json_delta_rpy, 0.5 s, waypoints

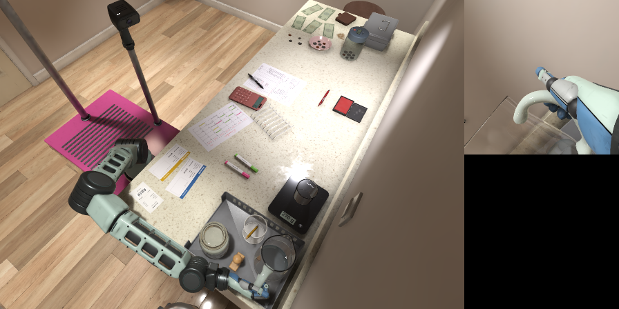R 1085 -224 159, 47 88 4, 88 -47 -2, 0, tips 54 81 67, 19 50 75, 4 51 78, -11 47 74, -27 57 76. Camera 1045 -367 1001, -29 44 -85, 83 56 1

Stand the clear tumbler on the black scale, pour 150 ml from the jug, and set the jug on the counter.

{"arm": {"position": {"x": 0.0, "y": -0.3, "z": 0.0}, "index": {"index_x": 0.0, "index_y": 1.0, "index_z": 1.0}, "middle": {"middle_x": -0.1, "middle_y": -10.6, "middle_z": -19.4}, "ring": {"ring_x": 0.1, "ring_y": -7.9, "ring_z": -14.9}, "little": {"little_x": -0.1, "little_y": 0.2, "little_z": 0.1}}}
